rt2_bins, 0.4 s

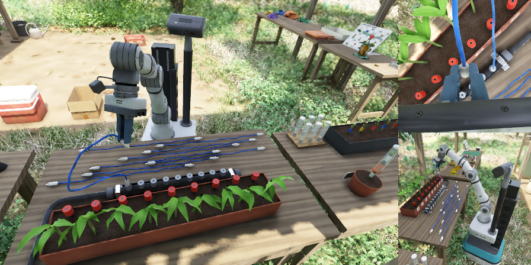R 674 11 322, 44 -5 -90, -40 -91 -15, 12. Base. Camera 1111 208 726, -77 3 -64, -2 100 6

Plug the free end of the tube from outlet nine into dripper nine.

0 159 112 101 97 97 152 254 128 128 128
